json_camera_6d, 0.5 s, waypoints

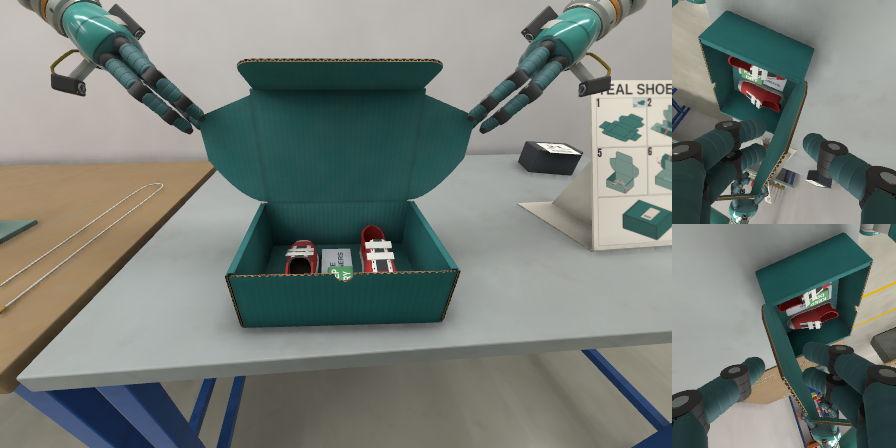R 204 -150 356, -68 66 31, -17 27 -95, 29, tips 0 -24 146, 12 23 146, -12 22 147. L -198 -145 344, 68 65 33, -22 -25 94, 29, tips 0 24 145, 12 -22 146, -12 -22 146. Base. Head 0 32. Camera 1060, 0 -85 -52
{"right": {"position": [0.204, -0.150, 0.356], "rotation": [0.710, 0.701, 0.068, -0.172, 0.267, -0.948], "gripper": 0.029, "thumb": [0.000, -0.024, 0.146], "index": [0.012, 0.023, 0.146], "middle": [-0.012, 0.022, 0.147]}, "left": {"position": [-0.198, -0.145, 0.344], "rotation": [-0.695, 0.719, 0.027, -0.223, -0.251, 0.942], "gripper": 0.029, "thumb": [0.000, 0.024, 0.145], "index": [0.012, -0.022, 0.146], "middle": [-0.012, -0.022, 0.146]}, "base": [0.000, 0.000, 0.000], "head": [0.000, 0.551]}

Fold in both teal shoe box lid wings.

{"right": {"position": [0.188, -0.134, 0.366], "rotation": [0.708, 0.702, 0.069, -0.171, 0.266, -0.949], "gripper": 0.012, "thumb": [0.000, -0.014, 0.146], "index": [0.012, 0.015, 0.147], "middle": [-0.012, 0.012, 0.147]}, "left": {"position": [-0.181, -0.129, 0.355], "rotation": [-0.694, 0.719, 0.027, -0.222, -0.250, 0.943], "gripper": 0.016, "thumb": [0.000, 0.017, 0.145], "index": [0.012, -0.016, 0.146], "middle": [-0.012, -0.015, 0.146]}, "base": [0.000, 0.000, 0.000], "head": [0.001, 0.551]}
